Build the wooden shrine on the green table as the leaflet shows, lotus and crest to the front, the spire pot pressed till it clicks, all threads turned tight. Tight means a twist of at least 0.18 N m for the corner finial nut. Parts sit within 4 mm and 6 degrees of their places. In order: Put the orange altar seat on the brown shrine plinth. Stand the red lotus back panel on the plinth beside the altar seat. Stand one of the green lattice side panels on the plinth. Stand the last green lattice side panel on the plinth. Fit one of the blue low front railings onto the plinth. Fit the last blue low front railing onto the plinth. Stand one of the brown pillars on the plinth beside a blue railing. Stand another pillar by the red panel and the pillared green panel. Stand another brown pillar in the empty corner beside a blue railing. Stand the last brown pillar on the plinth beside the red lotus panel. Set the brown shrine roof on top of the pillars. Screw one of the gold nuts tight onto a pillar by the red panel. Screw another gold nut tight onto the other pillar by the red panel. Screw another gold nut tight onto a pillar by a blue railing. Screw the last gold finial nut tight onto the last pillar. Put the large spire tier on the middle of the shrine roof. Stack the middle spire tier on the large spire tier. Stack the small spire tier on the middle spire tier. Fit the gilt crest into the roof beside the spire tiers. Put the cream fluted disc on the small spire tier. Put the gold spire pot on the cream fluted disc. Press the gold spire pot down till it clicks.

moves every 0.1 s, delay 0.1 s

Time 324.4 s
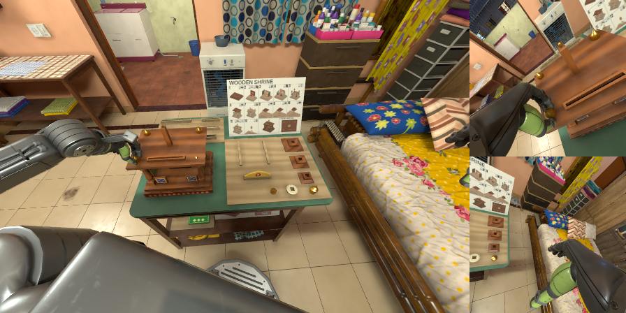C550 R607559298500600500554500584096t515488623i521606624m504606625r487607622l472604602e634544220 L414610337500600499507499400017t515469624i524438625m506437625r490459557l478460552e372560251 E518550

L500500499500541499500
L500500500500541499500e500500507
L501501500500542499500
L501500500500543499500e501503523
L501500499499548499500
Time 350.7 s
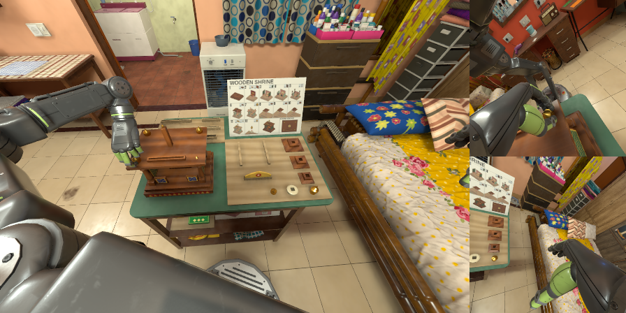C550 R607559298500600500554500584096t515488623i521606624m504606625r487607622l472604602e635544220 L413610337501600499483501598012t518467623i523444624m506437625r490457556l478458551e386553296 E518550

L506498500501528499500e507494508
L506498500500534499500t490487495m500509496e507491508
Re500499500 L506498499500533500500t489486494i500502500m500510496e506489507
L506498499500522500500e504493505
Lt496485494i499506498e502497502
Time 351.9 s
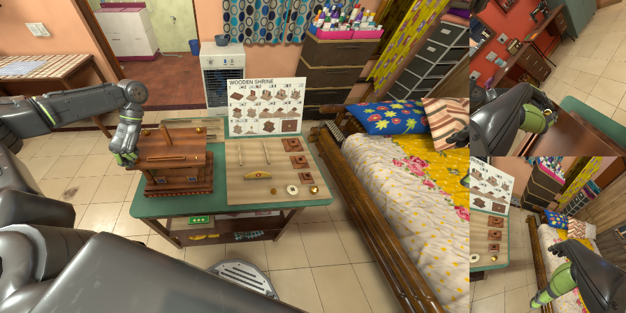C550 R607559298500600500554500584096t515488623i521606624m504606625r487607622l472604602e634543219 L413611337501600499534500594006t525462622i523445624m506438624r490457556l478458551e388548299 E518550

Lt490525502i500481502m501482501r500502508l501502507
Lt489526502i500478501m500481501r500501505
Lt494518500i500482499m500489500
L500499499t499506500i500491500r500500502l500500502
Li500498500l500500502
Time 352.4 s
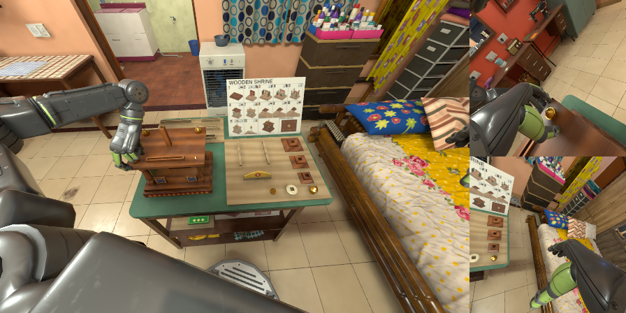C550 R607559298500600500554500584096t515488623i521606624m504606625r487607622l472604602e633543219 L414610337502600500534500594054t514488625i524419626m506419626r490459563l479461558e387548299 E518550

Li500502500r500500502
Lr500500502
L500498499500499500500t500499500
L500494499500493500500r500501501
L499490499500485500500
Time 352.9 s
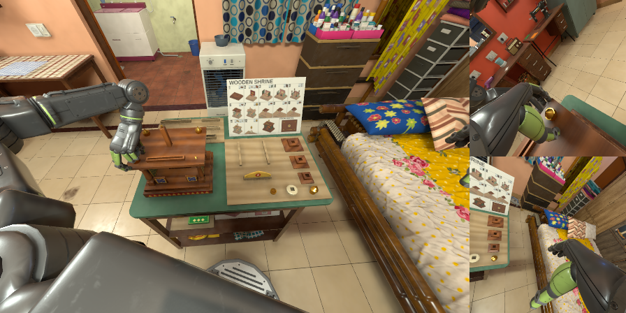C550 R607559298500600500554500584096t515488623i521606624m504606625r487607622l472604602e634543219 L414610337502600500533500594056t515489624i524418625m506418625r490459566l479461560e388548299 E518550

L498487499500479500500e499495498
L498485499500475500500e497493495
L498483499500472500500
L499482498500470500500
L500482498500470500500
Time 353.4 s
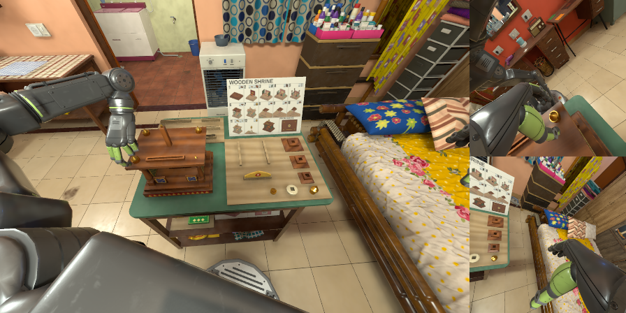C550 R607559298500600500554500584096t515488623i521606624m504606625r487607622l472604602e634543219 L413603337502600499494501600056t515489624i524418625m506418625r490460566l479461560e386546297 E518550

L503484497500470500500
L516492491500473500500
L530501484500477500500
L541509480500481500500
L546513478500484500500
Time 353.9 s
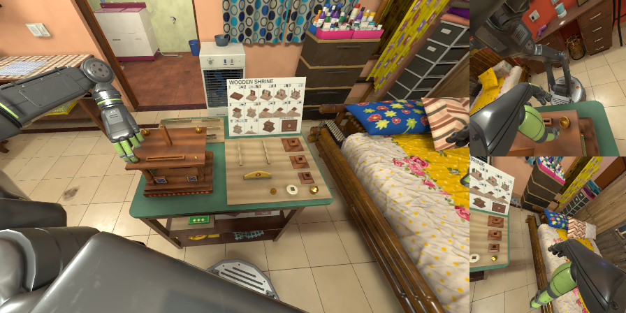C550 R607559298500600500554500584096t515488623i521606624m504606625r487607622l472604602e634543220 L420598334502600499446502584056t515489624i524418625m506418625r490460566l479461560e382548290 E518550

L549515476500486499500
L549515476501486499500
L549516476501486499500e501500499
L549516477500486499500e502498504
L550516479500486499500e505498509
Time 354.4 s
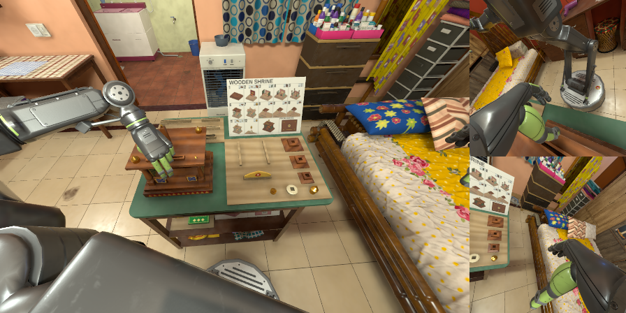C550 R607559298500600500554500584096t515488623i521606624m504606625r487607622l472604602e634543220 L445606323501600499425501566056t515489624i524418625m506418625r490460566l479461560e380550288 E518550

L551516481501486499500e508498514
L552516485501486498500e512498520
L552516489501485498500e517496525
L552516493501485499500e525495532
L552516497501485499500e530495535
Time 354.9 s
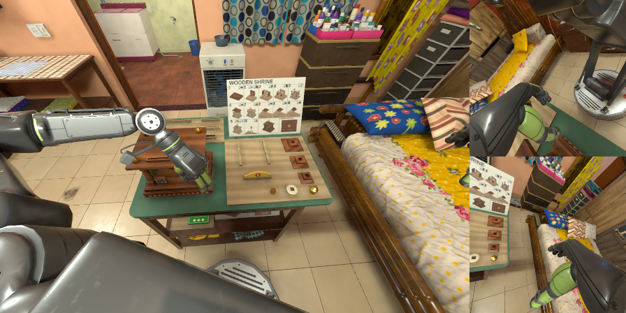C550 R607559298500600500554500584096t515488623i521606624m504606625r487607622l472604602e634543220 L472615316501600499410502543056t515489624i524418625m506418625r490460566l479461560e386548298 E518550

Re500502501 L552516501501486499500e538495538
L552517505501486499500e543496537
L551516509501485499500e549494535
L550516512501485499500e550495531
L551516515501486499500e552501527
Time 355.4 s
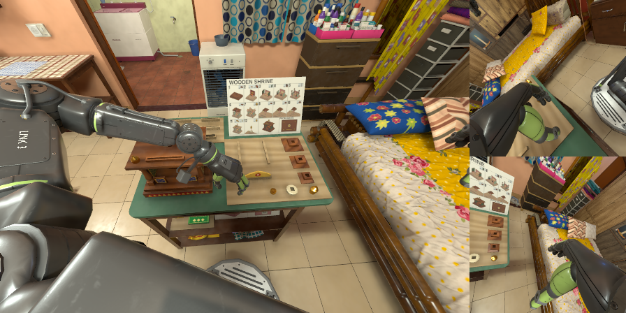C550 R607559298500600500554500584096t515488623i521606624m504606625r487607622l472604602e634544220 L496623317501600498402501519056t515489624i524418625m506418625r490460566l479461560e407545317 E518550

L550516517501487499500e550508522
L549514518501487499500e547514517
L549514519502486499500e547519514
L549516518502486499500e546524509
L548514518502485499500e545524506
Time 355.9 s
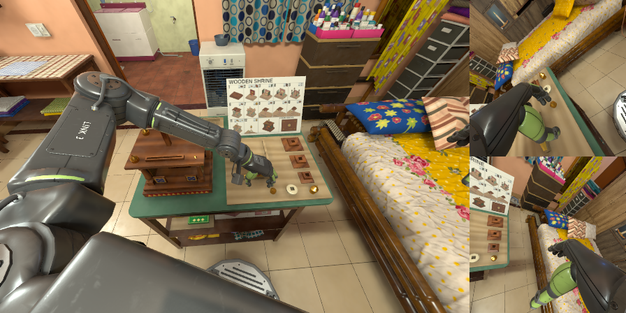C550 R606559298500600500554500584096t515488623i521606624m504606625r487607622l472604602e633544220 L525632327501600498401501490056t515489624i524418625m506418625r490460566l479461560e433550328 E518550

Re500502501 L539517514501480499500
L528512510501475499500
L515511506501471499500
L505511502502470499500
L501509500502470499500
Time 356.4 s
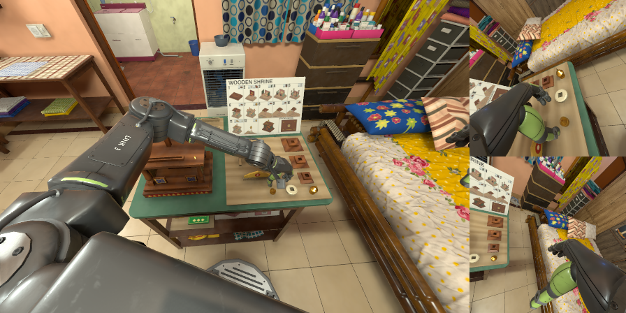C550 R606559298500600500554500584096t515488623i521606624m504606625r487607622l472604602e633544220 L543640334502600498412500452056t515489624i524418625m506418625r490460566l479461560e449564329 E518550

L500509499501470499500e515522494
L501508499500473499500
L501506500501477500500
L499505500501482500500
L499503499500488500500
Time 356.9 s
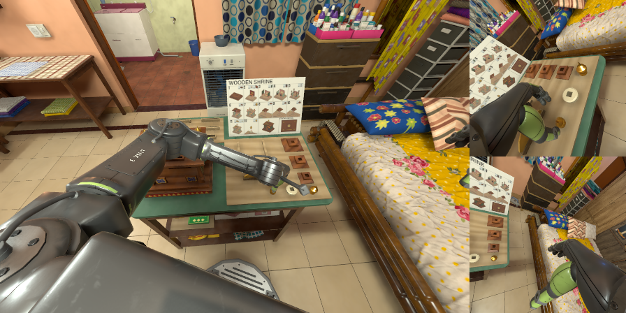C550 R606559298500600500554500584096t515488623i521606624m504606625r487607622l472604602e633544220 L543646334502600499447501415056t515489624i524418625m506418625r490460566l479461560e456576326 E518550

L499502499500493500500
L499500499500497500500
hold
hold
hold
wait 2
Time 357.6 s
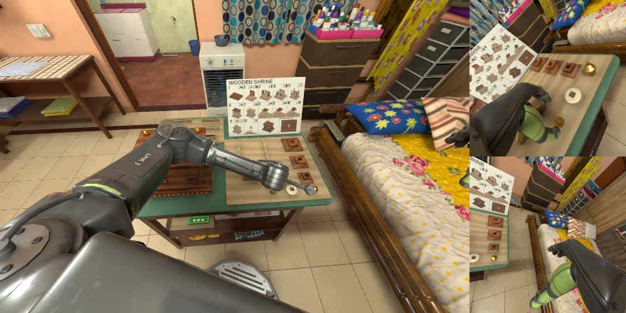C550 R606559298500600500554500584096t515488623i521606624m504606625r487607622l472604602e633544220 L543647334502600499458500409056t515489624i524418625m506418625r490460566l479461560e458579325 E518550

L498499500
hold
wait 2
L498498499500494500500
L496497499500488500500e508501499
L495496499500485500500
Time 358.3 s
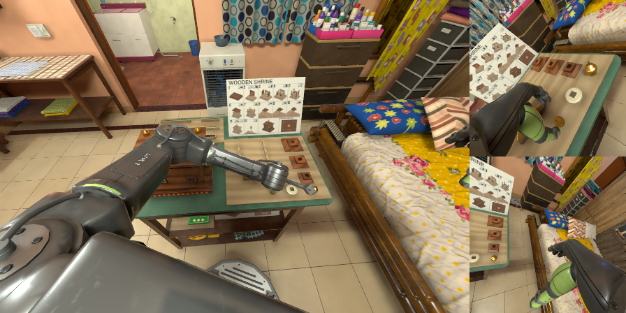C550 R606559298500600500554500584096t515488623i521606624m504606625r487607622l472604602e633544220 L543647334502600499461500408056t515489624i524418625m506418625r490460566l479461560e459579324 E518550

L495495499500485501500
L496496499500484501500
L496499500500484500500
L497503499499484500500
L497507499499485501500e514507494
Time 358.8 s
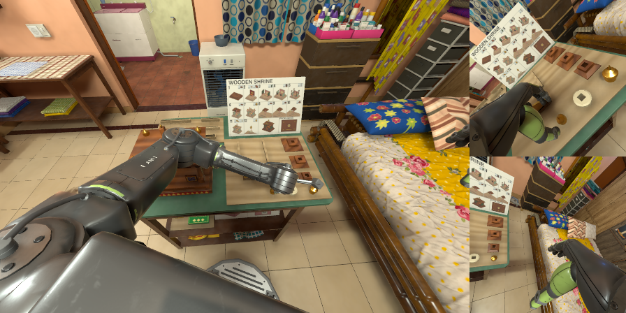C550 R606559298500600500554500584096t515488623i521606624m504606625r487607622l472604602e633544220 L541645334501600499486500401056t515489624i524418625m506418625r490460566l479461560e464581323 E518550

L499508499500488501500e513506494
L499507500500491500500e510505495
L499505499500494500500
hold
hold
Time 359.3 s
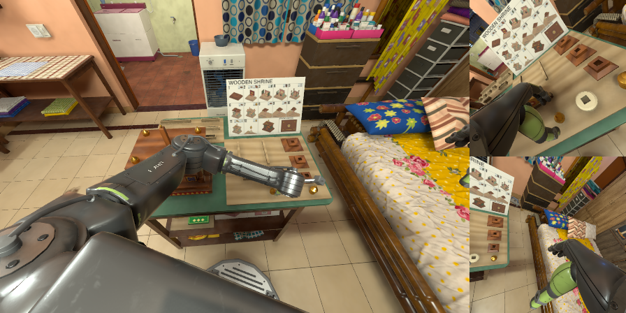C550 R606559298500600500554500584096t515488623i521606624m504606625r487607622l472604602e633544220 L540650334500600498509498400056t515489624i524418625m506418625r490460566l479461560e468584320 E518550

L499499500
hold
hold
L500509498t500494500i500506500m500506500
L500519498t500488500i500512500m500512500
L499522498t500488500i500512500m500512500
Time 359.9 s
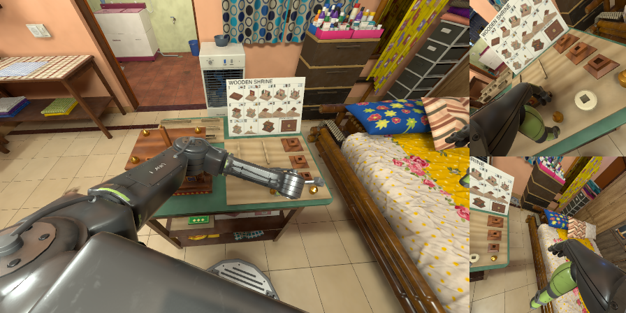C550 R606559298500600500554500584096t515488623i521606624m504606625r487607622l472604602e633544220 L541653334499600498510498400050t515486625i524421625m506421625r490460566l479461560e469585320 E518550

L499518499t500489500i500512500m500512500
L499510499t500490500i500511500m500511500
Lt500491500i500505500m500505500
Lt500496500i500504500m500505500
Lt501494498i499504499m500504498
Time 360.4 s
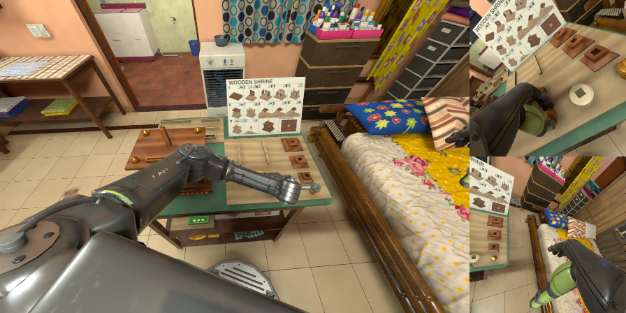C550 R606559298500600500554500584096t515488623i521606624m504606625r487607622l472604602e633544220 L541660333500600498510498400020t515471625i524436626m506436626r490460566l479461560e470590317 E518550

L499498500500499500500t502480493i498511497m499512495r500500498l500500498
L499495500500493500500t504468486i497516494m499516492r500500497
L499490500500487499500t503469487l501500497
L500487499500483499500i498516494m499517493r500500497e514498497
L499486499500481500500t501478492i499512496m499514494r500500497l501499497
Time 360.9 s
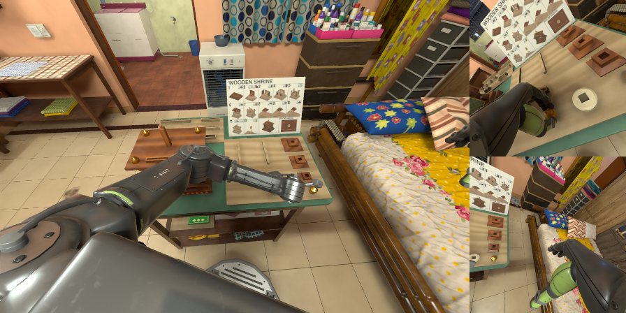C550 R606559298500600500554500584096t515488623i521606624m504606625r487607622l472604602e633544220 L541658333500600498519498402016t516469624i523439625m506437625r490460563l479461558e471590317 E518550

L498485500501481501500t501477492
L496485501500481500500t501477491r500500497l500500498
L489482501500483500500l500500498
L481478502500485500500t501479493i498510497m500513495r500499497l500500498e496494505
L473476503501488500500t501481494i498509497m500512495l500499498e486485513
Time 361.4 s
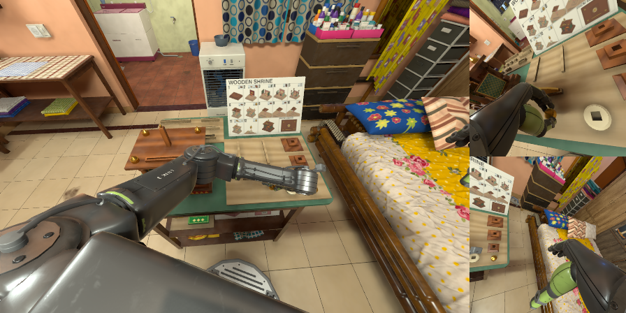C550 R606559298500600500554500584096t515488623i521606624m504606625r487607622l472604602e633544220 L538649334500600498553499415016t515469624i525439625m505437626r490460559l479460554e476589315 E518550

L466474504500491500500t501482494l500499498e478476519
L460472504500492501500t501483494i498508497m500511495r499499498e472468522
L457470504499493501500t501483495i498507498l500499499e470460522
L456469504499493501500r499499499e469457519
L456468505499492501500t501480493i498509497m500512495r500498499e469455515
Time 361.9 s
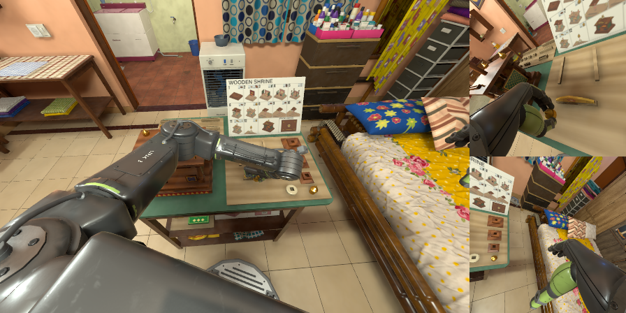C550 R606559298500600500554500584096t515488623i521606624m504606625r487607622l472604602e633544220 L519634336500600499566499425016t515470624i524439625m505437625r490459556l478459551e464576325 E518550

L455468505500492501500t501479493e468453511
L455469504500492501500e467449507
Re500500500 L455469504499492501500t501480493e468448502
L455468505499492500500e466448497
L455468505499491500500e466449492
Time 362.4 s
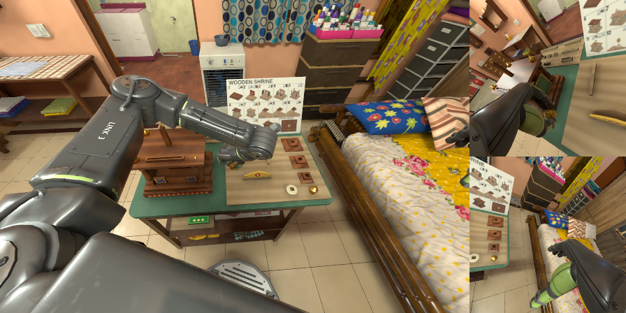C550 R606559298500600500554500584096t515488623i521606624m504606625r487607622l472604602e633544220 L497618338500600499577500436016t515470624i524440625m506437625r490457556l478458551e447550330 E518550

L455468504499491501500e466456488
L456469504499492501500e463471486
L458469504499492501500e463475484
L462473504500493501500e469478484
L468477503500492501500e474485486
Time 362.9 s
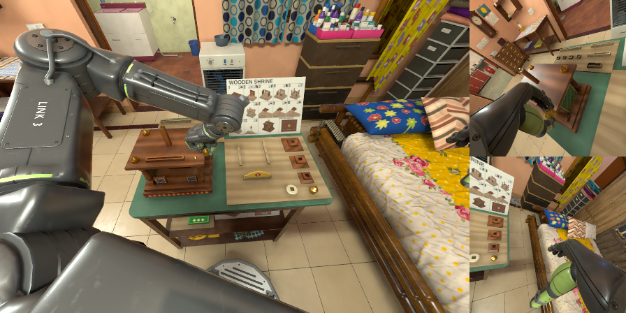C550 R606559298500600500554500584096t515488623i521606624m504606625r487607622l472604602e633544220 L475601341500600498586499448016t515470624i524440625m506437626r490457556l478458551e427530323 E518550

L474486502500488501500e482494491
L481495502500484500500e492500496
L489503501500482500500
L496509500500481500500
L499512499501482501500
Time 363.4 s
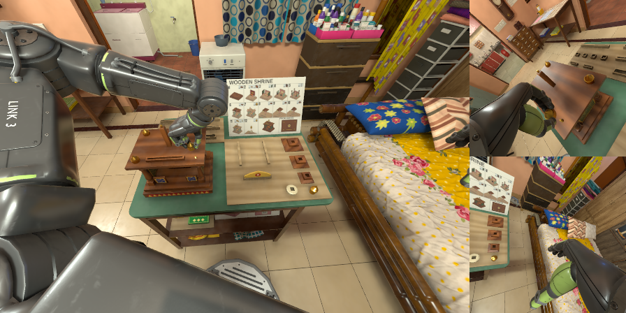C550 R607559298500600500554500584096t515488623i521606624m504606625r487607622l472604602e634544220 L465598342500600498596499472016t515470624i524440625m506437626r490457556l478458551e419527319 E518550

L499512498501483501500e513502506
L499510498500485500500e512495503
L499507499500488500500e509496502
L499503499500493500500
L499501499500497500500
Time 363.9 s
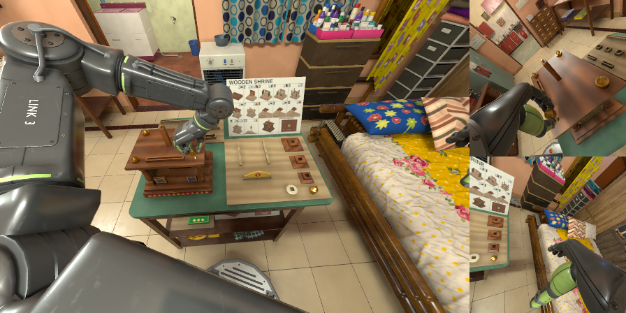C550 R606559298500600500554500584096t515488623i521606624m504606625r487607622l472604602e633544220 L464604341499600498600501499016t515470624i524440625m506437626r490457556l478458551e425527321 E518550

hold
hold
hold
L501502499500500498500
L503506499500500497500
L502508499
